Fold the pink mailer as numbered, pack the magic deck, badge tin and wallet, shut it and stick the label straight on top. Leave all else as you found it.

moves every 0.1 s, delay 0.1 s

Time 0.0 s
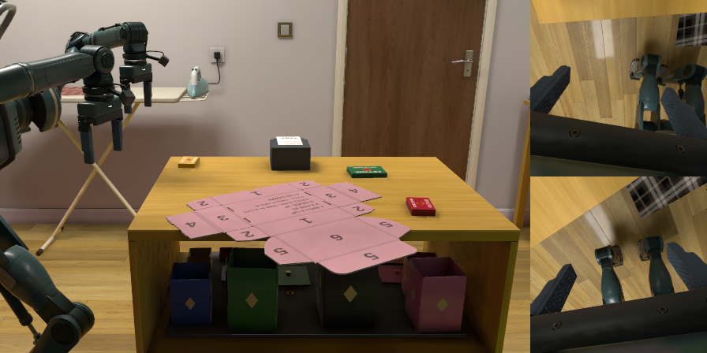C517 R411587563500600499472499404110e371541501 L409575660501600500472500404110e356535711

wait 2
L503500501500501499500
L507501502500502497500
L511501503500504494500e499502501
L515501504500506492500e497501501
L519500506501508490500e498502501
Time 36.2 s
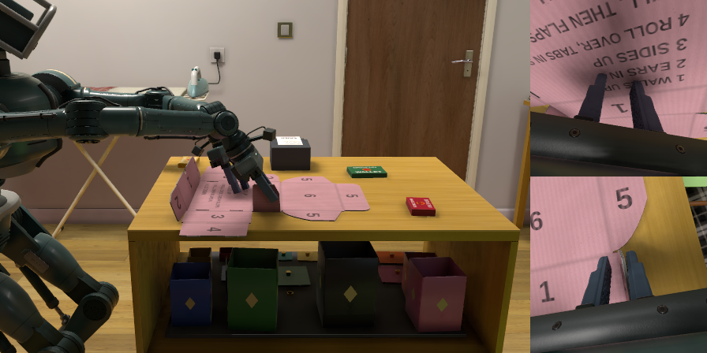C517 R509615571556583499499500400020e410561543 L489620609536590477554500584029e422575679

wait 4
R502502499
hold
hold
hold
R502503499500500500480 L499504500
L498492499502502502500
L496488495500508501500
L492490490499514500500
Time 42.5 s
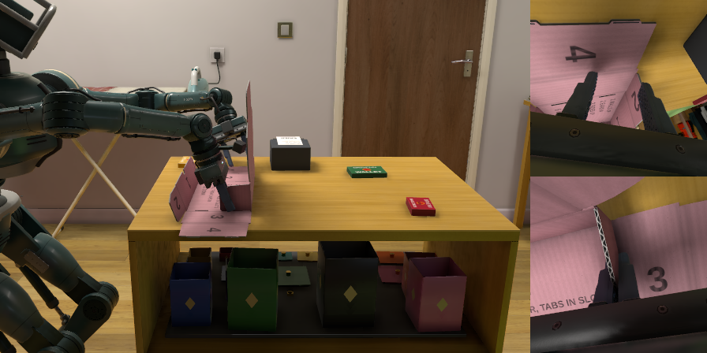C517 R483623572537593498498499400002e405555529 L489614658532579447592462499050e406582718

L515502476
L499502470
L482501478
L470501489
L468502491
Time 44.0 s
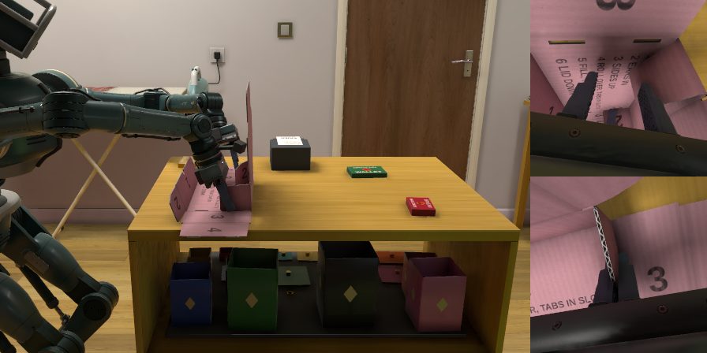C517 R483623572537593499498499400002e405555529 L481613621524581447595470497050e416580702

L506502498501500501460
L485502509503499506460
L468502521506498510460
L470501535507496509462
L479501543505494506500
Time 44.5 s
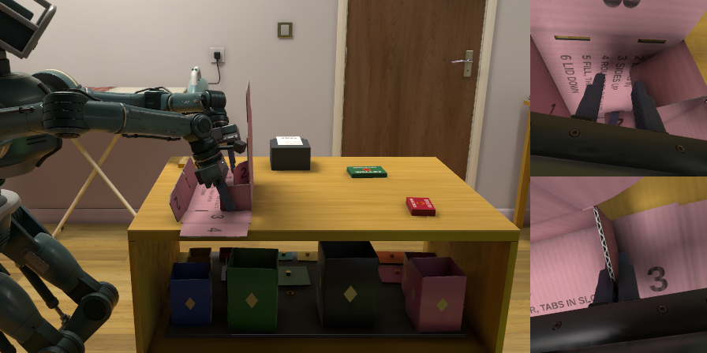C517 R483623572537593499498499400002e405555529 L472613629517587454598480499020e413578708

L481501545503495503500
L478501544502497501500
L474501541501499499500
L472502538
L470502532500500500500
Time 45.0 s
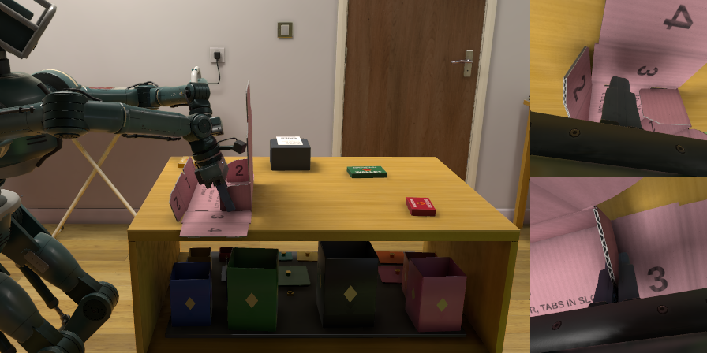C517 R483623572537593499498499400002e405555529 L458612652520588458598480503000e397577729

L469501523
L468502506e478494517
L471502489
L487501477
L507501472
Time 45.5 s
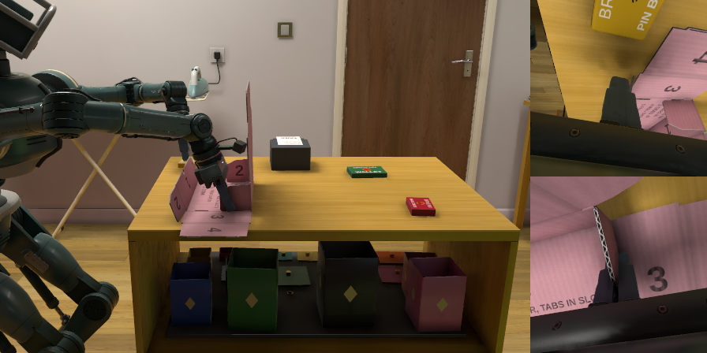C517 R483623572537593499498499400002e405555529 L443612653520588458598480503000e389576736

L527501481
L540500494
L541498495500500500500
L536497489
L529496479
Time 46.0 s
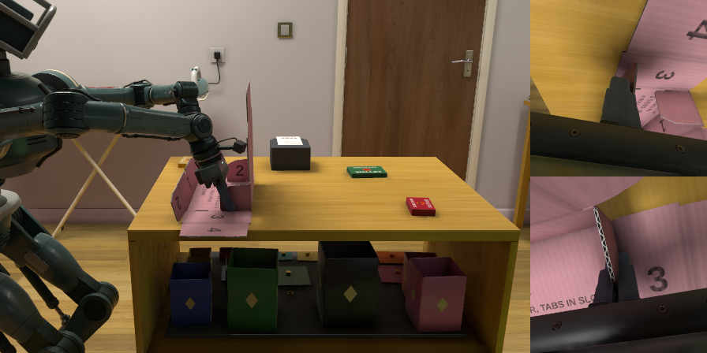C517 R483623572537593498498499400002e405555529 L458611647519588457598480503000e401577725

L522494471
L511494467
L502496466
L493499467
L487502468
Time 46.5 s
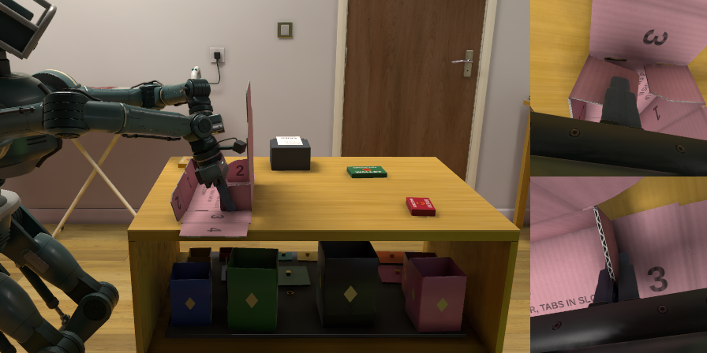C517 R483623572537593499498499400002e405555529 L463608629519589458598480503000e411576712

L484505474
L484508482500500500500e502500496
L489507490e500499500
L498502497501501500500
L514488506505504501500
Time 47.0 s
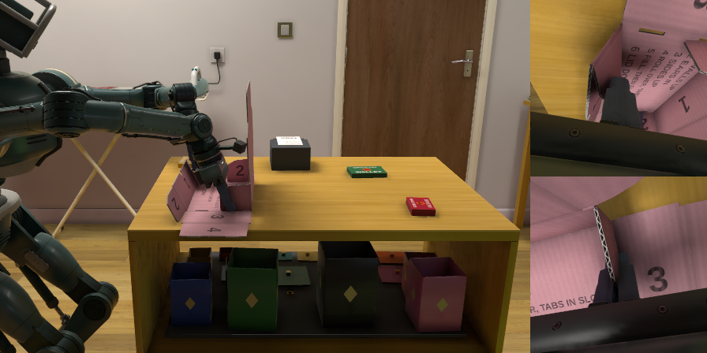C517 R483623572537593498498499400002e405555529 L456610621520589458598479503000e413575709

L527474513510508501500
L532466515512510501500
L531467515512510501500
L520481509507506501500
L508495503502502500500
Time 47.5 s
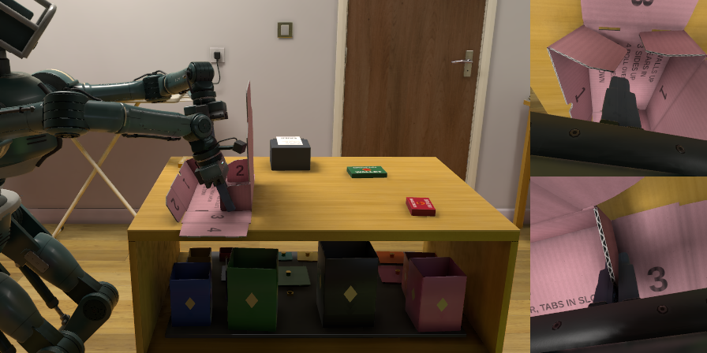C517 R483623572537593498498499400002e405555529 L469594628513595472597482484000e417564699

hold
hold
hold
L502503499
L503503499
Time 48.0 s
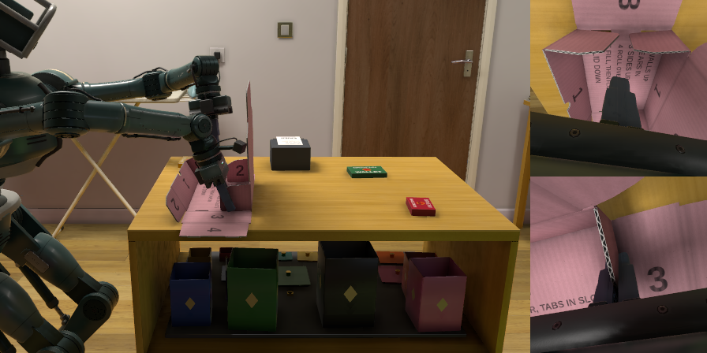C517 R483623572537593498498499400002e405555529 L469594628514595472597481484000e417564699

L504504498
L504505498
hold
hold
hold
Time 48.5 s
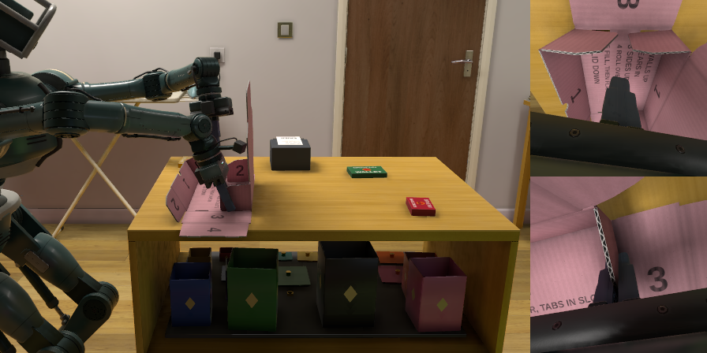C517 R483623572537593498498499400002e405555529 L470595628514595472597481484000e417564698

L506504522506504501500
L509506545511509502500
L510508553512511503500
L509511551511511503500
L509518547510510503500
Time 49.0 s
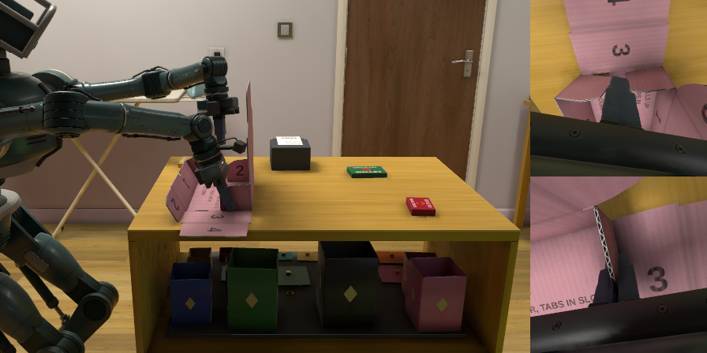C517 R483623572537593498498499400002e405555529 L473599652507599488593489465000e415563704

L509525545508508504500
L508530543508508504500
L508531541508508503500
L508532536506507503500
L507533530505506502500
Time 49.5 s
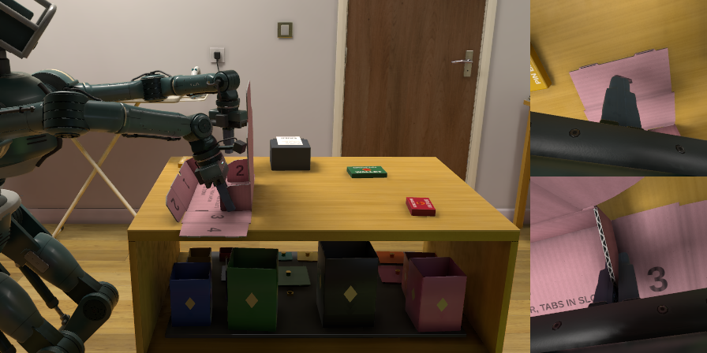C517 R483623572537593498498499400002e405555529 L476613672501600499588499452000e413568710

L505530517504503501500
L503524502
L502513490
L501505485
L501501488
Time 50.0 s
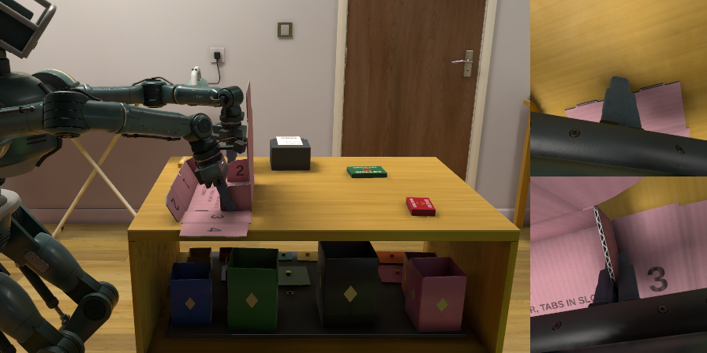C517 R483623572537593498498499400002e405555529 L477622674501600504587501451000e413572709

L501498491498501501500
L502494491493501501500
L502490491487501500500
L502489490482501500500
L501489487480500500500
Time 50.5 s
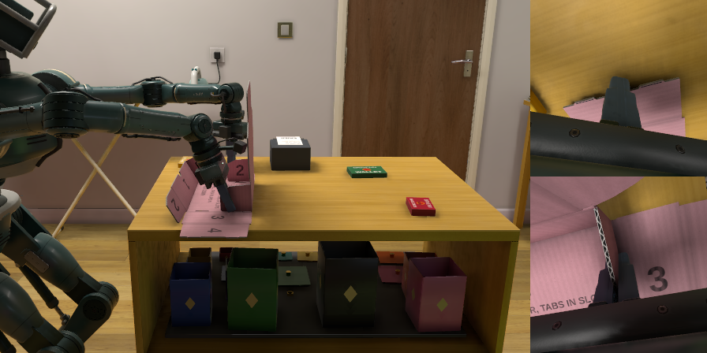C517 R483623571537593498498499400002e405555528 L477617672500599485587492451000e411572712

L501489483480500501500
L501490480479501501500
L501493477479501501500
L501498476479501500500
L500504483480500501500
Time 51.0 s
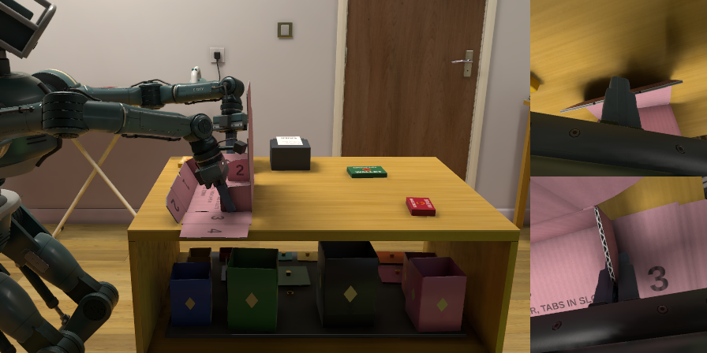C517 R483623571537593498497499400002e405555528 L477613665500589454586477455000e408576716

L500509489482500501500
L500516489492500500500
L501521488502500500500
L501518486507501501500
L500515483507501502500
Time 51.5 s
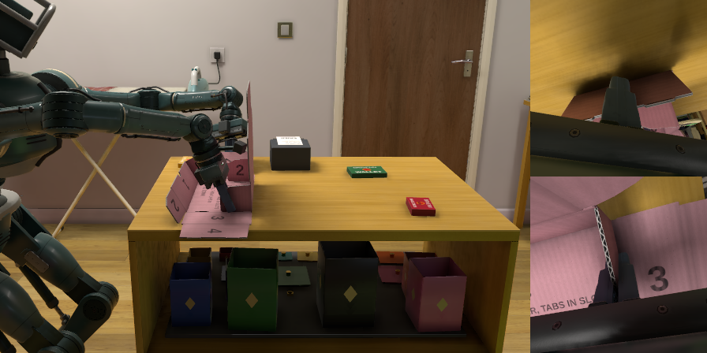C517 R483623570537593498497499400002e405555528 L477616662502583444587471459000e407580717

L500510483505501502500
L499506485504500502500
L499501484504494504500
L498495482503488506500
L495490480502485506500
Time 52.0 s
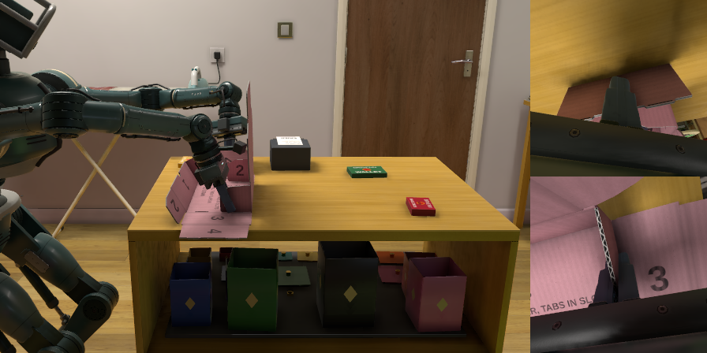C517 R483623570537593498497499400002e404555528 L476613658504587451591477466000e408578716

L490487479500483505540e497491506
L474491487500482505540e487493519
L460494492500484504540e479496527
L471498495500491503540e485498518
L491501498499497502533e495499506
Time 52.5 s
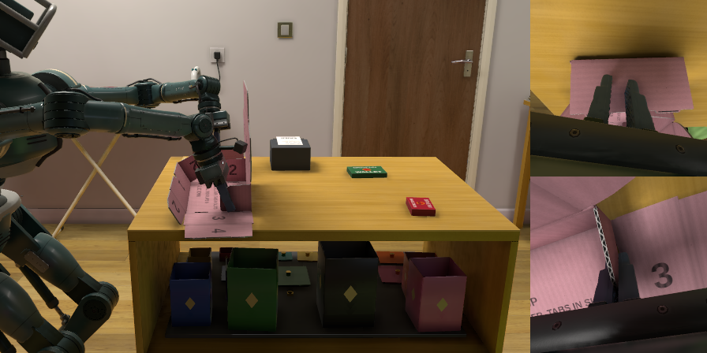C517 R483623572536593499499499400003e405555529 L463608651511588454598484493026e402575724

hold
L502502499
hold
hold
hold
L488511510502496504500
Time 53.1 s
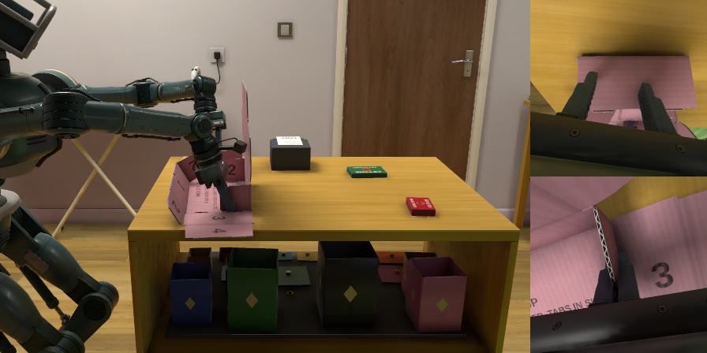C517 R483623572536593499499499400003e405555529 L462608651510588453599485493050e402575725

R498522499 L475521520504493507500
L479528518507495509500
L490530508510499510500
L498522496513500507500
L502512488513500504500
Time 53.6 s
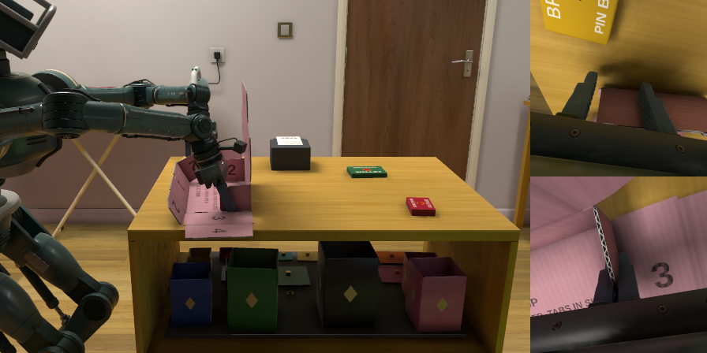C517 R483623572536593499499499400003e405555529 L454620657501594465600499499050e400576726

L503504486508500501500
L502502489502500500500
L502499493495500500500
L502495493488501499500
L502491491485501497500
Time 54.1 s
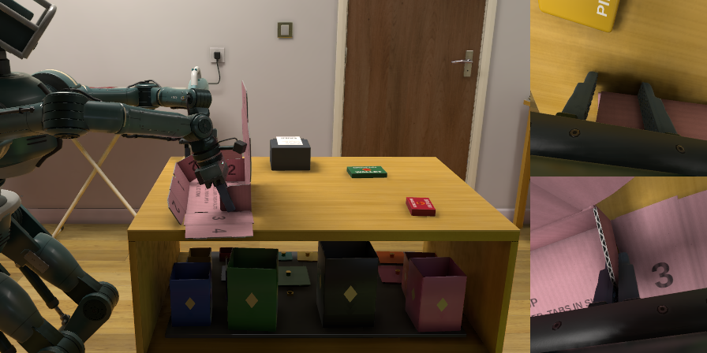C517 R483623572536593499499499400003e405555529 L454620653500595469600500500050e402577724

L502488490484500495500
R498522500 L503485488488500493500
L504483487494500493500
L504483487499500493500
L504485488501500493500
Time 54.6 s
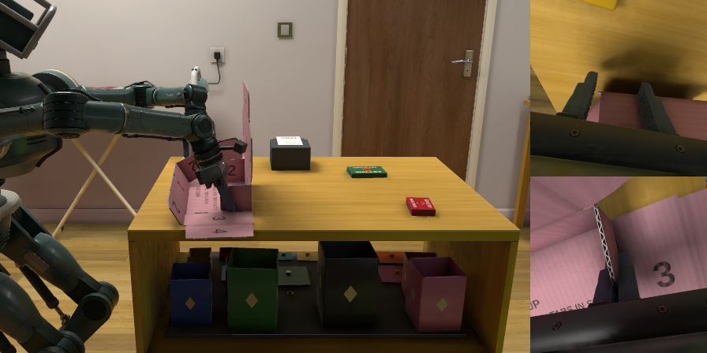C517 R483623571536593498497499400003e405555529 L454613649510588453599490502050e399577728

L503491492
hold
hold
hold
R497521500 L499496491501496502535
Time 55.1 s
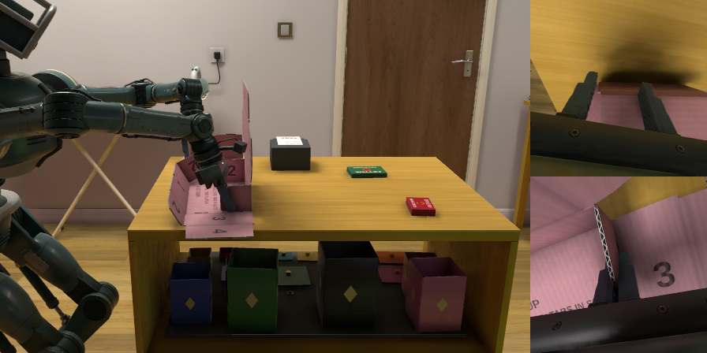C517 R483623571536593498497499400003e405555529 L455609646514588454599485502050e399576727

L496492483502492504540
R497520500 L496494479502489500500e509489491
L498497480504486494535e508489491
L498500480507485493500
L499501480509485494527
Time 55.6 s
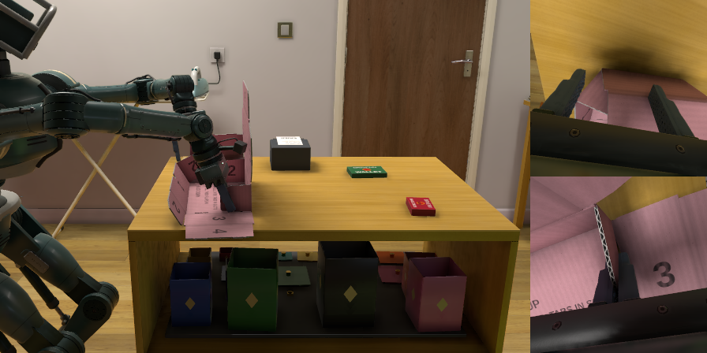C517 R483623571536593498497499400003e405556529 L452606638525590463596482521086e405571721

L501501482512487495500
L503500485515490497511
L505500491517492499500
L507500495518494501490
L508499497516497503500
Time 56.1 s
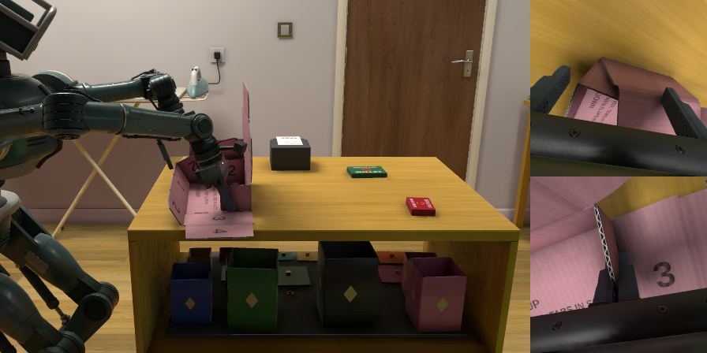C517 R483623571536593498497499400003e405556529 L453606630535593494589468534110e415563703

L509498497514500504477
L510499497509507502500
L509501496503514500480
L507502496500517501500
L505503494500519502500
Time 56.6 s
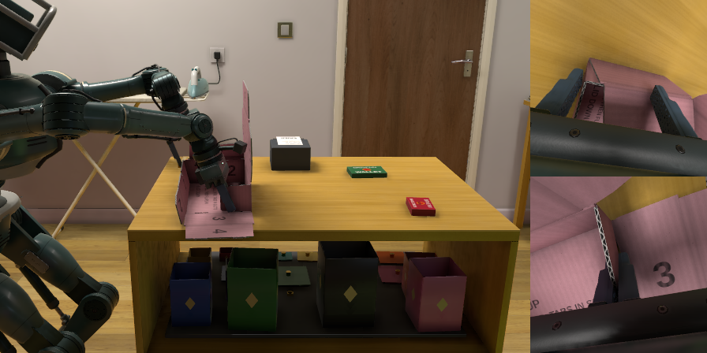C517 R483623571536593498497499400003e405556529 L457604629534594507592465518074e417560697

L505502492499520501500
L506501492499520500496
L505501493499520500500
L505502494499519500500
L504502496500512500500
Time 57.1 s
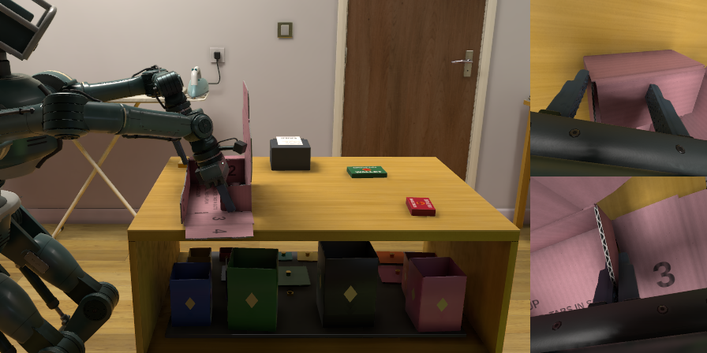C517 R483623571536593498497499400003e405556529 L458604626534594495593466485069e417562700

hold
hold
hold
L505504497499507502500
L507505495500514503505
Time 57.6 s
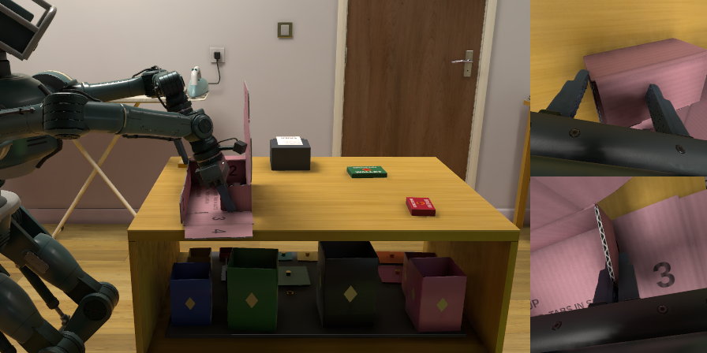C517 R483623571536593498497499400003e405556529 L458604626533594493591466477069e416562700

R497520501 L507507495501516505500
L505509494503515508508
L504512495505513511500
L503514496506510513500
L503517498507503513500
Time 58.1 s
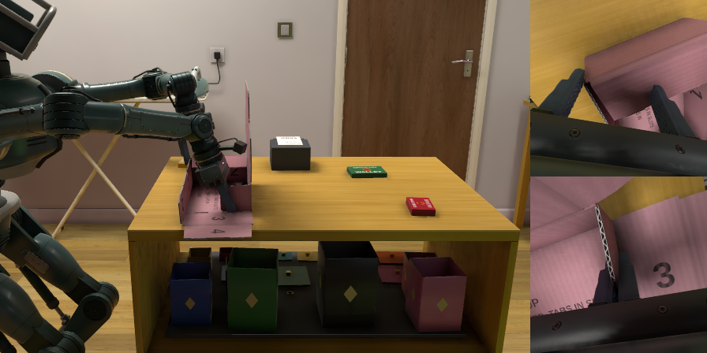C517 R483623571536593497496499400003e405556529 L460606624517598491586481452079e419563694

L503519500506497512500
L503520502505493510500
L502519503504491507495
L502515503502489504500
L502513504500487501493
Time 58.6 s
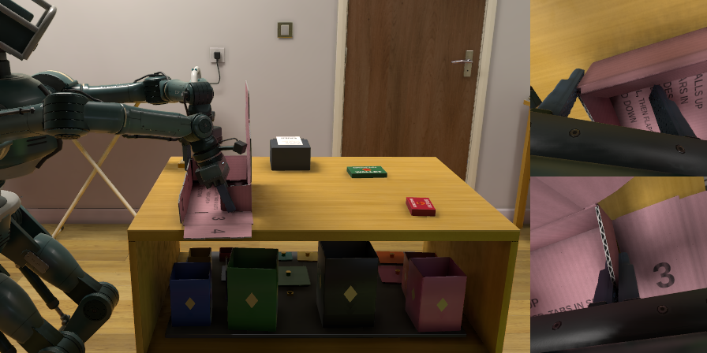C517 R483623571536593497496499400003e405556529 L459614624498600501592503461075e421566686

L502511505500488500500
L502509506500491500497
L500506506500502499500
L500505507499512498500
L505505507500516496503
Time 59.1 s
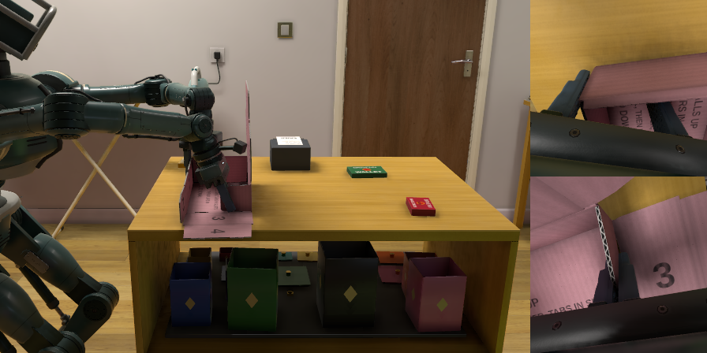C517 R483623572537593498496499400003e405556529 L459616626500600500594500466067e420567690

L510505507501516495500
L514504507502516494497
L515504507502516494494
L515504506503516494500
L515503506503515493496
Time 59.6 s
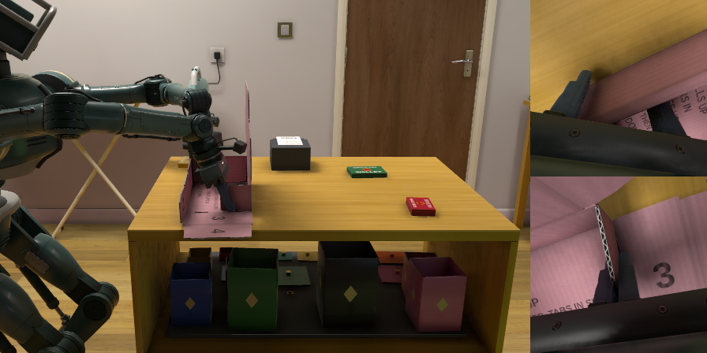C517 R483623572537593498496499400003e405556529 L464618629512599501576491436065e419567693

L515503505503515493500
L515503505504515493497
L514502504505515493500
L513502502505516493490
L511502500506516493500
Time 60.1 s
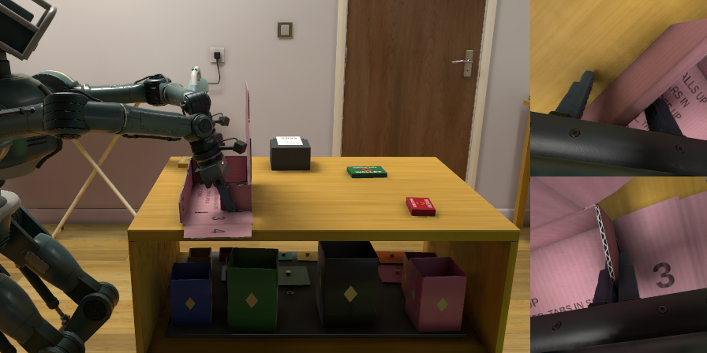C517 R483623572537593498496499400003e405556529 L470618631524597502555488417054e419567694

L510502501506515492488
L509502500506515492500
L509501500507515492488
L508501499508514491500
L506501500508512490491
